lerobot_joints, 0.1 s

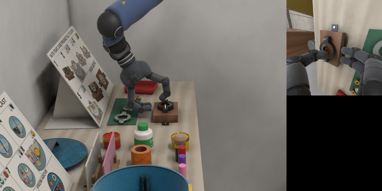R joints 114 22 -144 81 -78 48 122, 754 -321 845, -50 -7 -86, 85 12 -51, 37, tips 0 -30 158, 15 29 160, -15 29 160. Torso joints 586. Base. Camera 496 1182 1459, 19 -92 -36, -98 -18 -5
{"j1.pos": 114.1, "j2.pos": 22.5, "j3.pos": -143.7, "j4.pos": 81.4, "j5.pos": -78.0, "j6.pos": 48.2, "j7.pos": 122.1, "grip.pos": 24, "thumb_x.pos": 0.0, "thumb_y.pos": -30.4, "thumb_z.pos": 158.3, "index_x.pos": 15.2, "index_y.pos": 28.5, "index_z.pos": 160.4, "middle_x.pos": -15.2, "middle_y.pos": 28.6, "middle_z.pos": 160.4, "t1.pos": 585.5, "forward.pos": 0.0, "left.pos": 0.0, "turn_left.pos": 0.0}

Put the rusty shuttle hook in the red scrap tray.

{"j1.pos": 113.4, "j2.pos": 22.1, "j3.pos": -143.7, "j4.pos": 81.3, "j5.pos": -77.6, "j6.pos": 47.4, "j7.pos": 121.5, "grip.pos": 24, "thumb_x.pos": 0.0, "thumb_y.pos": -30.3, "thumb_z.pos": 158.3, "index_x.pos": 15.2, "index_y.pos": 28.7, "index_z.pos": 160.3, "middle_x.pos": -15.2, "middle_y.pos": 28.8, "middle_z.pos": 160.3, "t1.pos": 585.6, "forward.pos": -0.1, "left.pos": -0.1, "turn_left.pos": 0.0}
